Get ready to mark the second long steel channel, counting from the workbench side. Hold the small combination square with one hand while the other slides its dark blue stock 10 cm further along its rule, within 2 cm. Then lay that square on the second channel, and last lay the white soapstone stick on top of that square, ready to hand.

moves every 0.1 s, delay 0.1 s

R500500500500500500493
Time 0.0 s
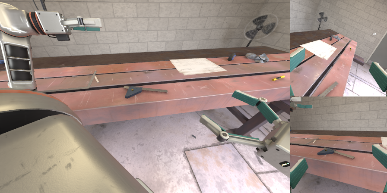C542 R556551300449507586585486551144e621605192 L454511374591507541542480411144e372582316

R499501505499499499500 L497500507499499501500
R497503513496497497481 L492500517497498503496
R495506523494494494500 L488502530494495507500
R493508532491492492471 L486505540490492510496
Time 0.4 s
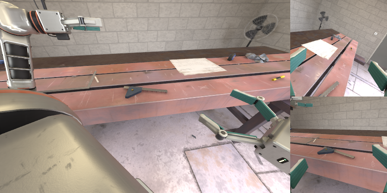C542 R555552302448509585584486553144e621604194 L453511377590509542543480412140e372581316

R492509537490491490500 L492513539487489513500
R492509539488490490466 L502522531486488515497
R492510540488490489500 L515532518485487516500
R492510540488489489489 L525539505485487516497
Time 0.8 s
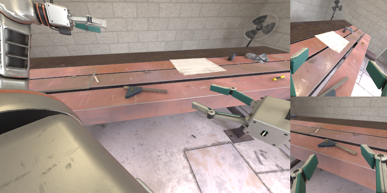C542 R553555314441524577576484563103e626595207 L451516388583527548555475420133e368569319

R492510540488490489500 L534545494485488515500
R492510540488490489490 L538549485486488515497
R491510542488490490500 L540552479487488514500
R491511544489490490489 L539553474488488514496
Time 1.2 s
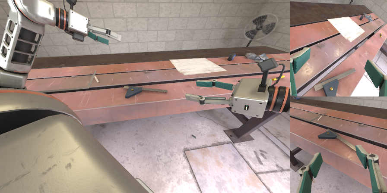C542 R550559329436543564565485575082e626579227 L463532386568551553571474435127e366558321

R490512546489490490500 L536554471490488513500
R490514546489491489490 L533555469492488512497
R490515544489491489500 L529557469493487511500
R490516540489491489489 L526558471494486511497
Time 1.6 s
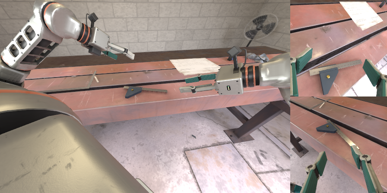C542 R546563343435557550554488583061e620566243 L474549376552565556583478448120e367547325

R491518534489490489500 L523562477493485512500
R492519529489490489500 L520564484493485512500
R493520522489490489500 L517564493493484513500e542435532
R493520516489491489500 L514561502493483513500e555439535
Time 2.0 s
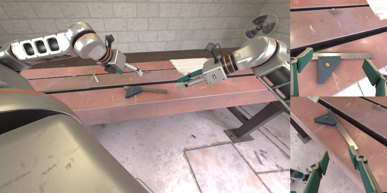C542 R544568352437568537544493589050e612556253 L480567371535573558591486462117e372533330

R494520510490491490500 L510555508494484513500e560450534
R494520505491493491500 L507547510494485512497e556464530
R496516503494495493500 L503533509496489509500e544479521
R497510501 L502518505e525490512
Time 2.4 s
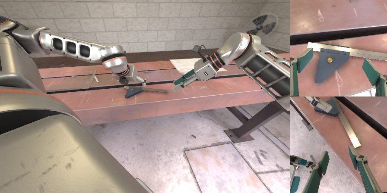C542 R541575356442579521534499594050e600545263 L484585373512581557598499481114e394514342

R499505500499499498500 Le510494504
L500502500
hold
hold
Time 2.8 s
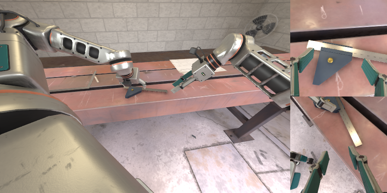C542 R541576356443580520533500594050e599545263 L484587374509582557599500484114e396513344

L500500500
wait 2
L499507503499499500500
L498514506
L497518508
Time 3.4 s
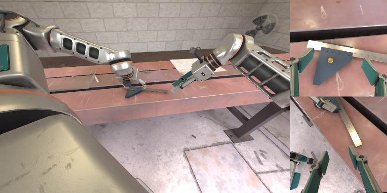C542 R541576356443580520533500594050e599545263 L484588374509582556599500484114e396513344

L498518508
L499517506
L500515504
L500511503
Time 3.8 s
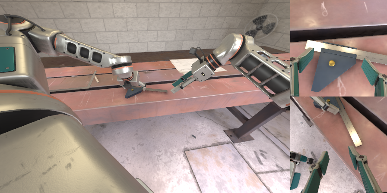C542 R541576356443580520533500594050e599545263 L483594377509582556599500484114e397515345

hold
hold
L500500500500500500463
hold
hold
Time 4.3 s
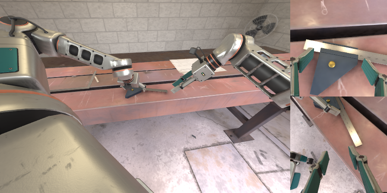C542 R541576356443580520533500594050e599545263 L483596377509582556599500484114e397516345

hold
hold
hold
L500499500
L500491500501502500500
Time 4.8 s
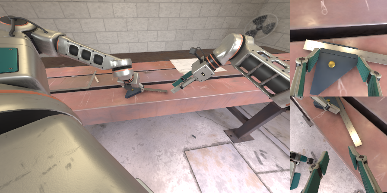C542 R541576356443580520533500594050e599545263 L483596377509582556599500484090e397516345

L501482499501504500500
L502474493501509500500
L504471485500512499500
L505477478500513499500
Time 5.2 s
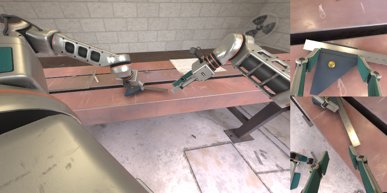C542 R541576356443580520533500594050e599545263 L483591376512582556598501479090e395515344

L505485477500511499500
L504493482500507500500e494503497
L502496490500504500500
L501498496
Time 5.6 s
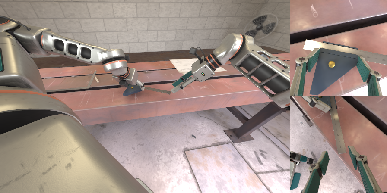C542 R541576356443580520533500594050e599545263 L485586370518582554595500468090e390516341

hold
hold
R496508502
R492515504500499500500
R488521505
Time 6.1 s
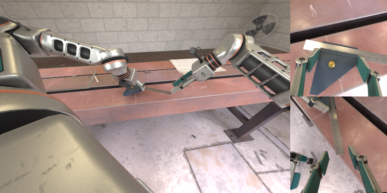C542 R541577356443580520533500594050e598545263 L485586369519582554594500467090e390516341

R488520505
R490519504
R491516504
R494511502
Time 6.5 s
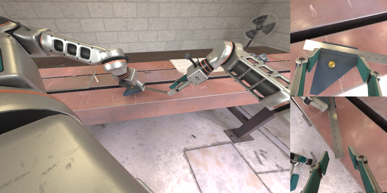C542 R538583358443580520532500595050e595548265 L485586369519582554594500467090e390516341

hold
R499502500
R500501500500500500460
R500500500500500500460
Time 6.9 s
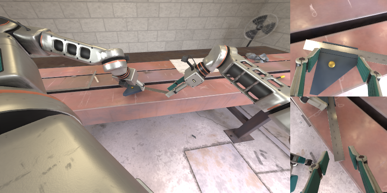C542 R536586358443580520532500595050e594549265 L485586369519582554594500467090e390516341

R500500500500500500460
R500500500500500500460
R500500500500500500473
hold
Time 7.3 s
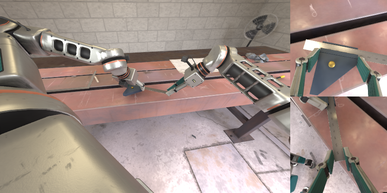C542 R536586358443580520532500595024e594549265 L485586369519582554594500467090e390516341

L501499499
L509499497
L518499494
L527499491
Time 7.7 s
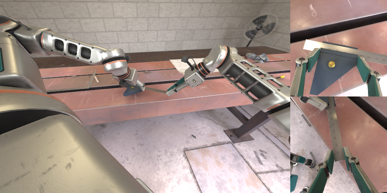C542 R536586358443580519532500595024e594549265 L487586369519582554594500467090e393515342

L532499489
L534499488
L534499488
L534499488
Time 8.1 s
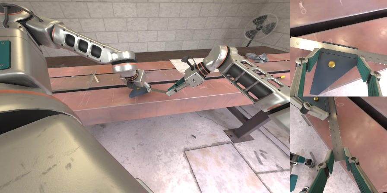C542 R536586358443580520532500595024e594549265 L495586366518582554595500467090e402509345

L533499488
L531499488e538492508
L528499489
L520499493
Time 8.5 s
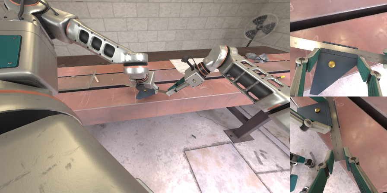C542 R536586358443580520532500595024e594549265 L506586362518582554595500468090e418504349

L512499496
L505499498
hold
hold
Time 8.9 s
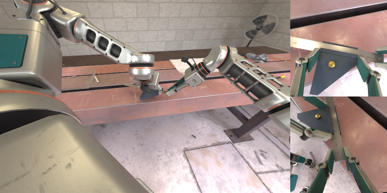C542 R536586358444580520532500595024e594549265 L509586361518582554595500468090e422503349

R498499500500500501527
hold
hold
hold
R501499500
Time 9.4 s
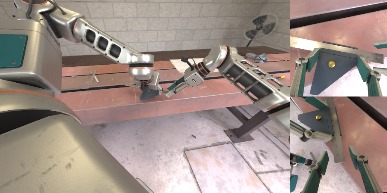C542 R536586358443580520532500595051e594549265 L510586361519582554594500467090e421504349

R506489498
R513478494 L498499501
R519464486 L493499509500498500500
R521456476e527484486 L485499519500496500500
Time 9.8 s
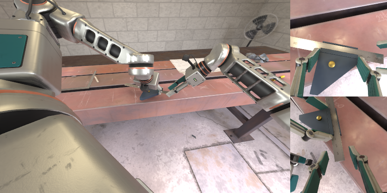C542 R537583358443580520532500595051e595548265 L509586361519582554594500467090e421504349

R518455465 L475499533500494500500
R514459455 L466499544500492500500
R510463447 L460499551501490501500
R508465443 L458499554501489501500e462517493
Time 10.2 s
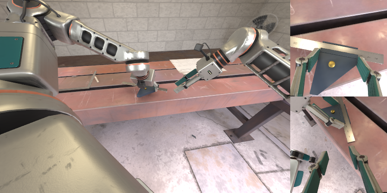C542 R543570349443580520533499594051e606544259 L503586369517582554596499472090e413506348

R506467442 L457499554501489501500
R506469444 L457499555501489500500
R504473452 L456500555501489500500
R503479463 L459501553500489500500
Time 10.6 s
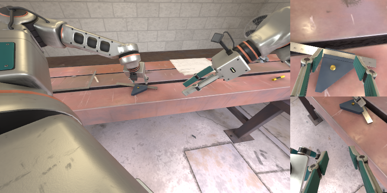C542 R546559331443580521533499594051e618543249 L490586386510582556599500483077e401511346

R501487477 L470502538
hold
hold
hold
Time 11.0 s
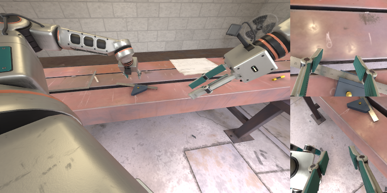C542 R546553321443580520533499594051e623541245 L479586400505583556600500492077e396515344

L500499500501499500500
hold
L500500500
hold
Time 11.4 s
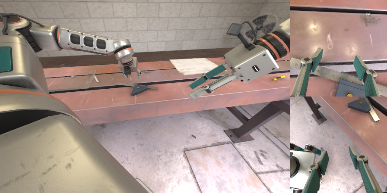C542 R546553321443580520532500595051e623541245 L479586400504582557600500493077e396515344

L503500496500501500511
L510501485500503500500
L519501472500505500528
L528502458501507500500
